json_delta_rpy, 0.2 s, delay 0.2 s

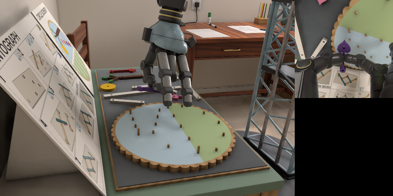R 650 236 844, 23 9 -97, -20 98 4, 0, tips 0 -12 158, 30 109 168, 0 9 160, -30 110 168. Camera 882 869 1123, -29 -86 -42, -95 31 2

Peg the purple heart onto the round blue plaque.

{"arm": {"position": {"x": 10.9, "y": 18.5, "z": -10.3}, "rotation": {"roll": -1.4, "pitch": 5.3, "yaw": -5.6}}}
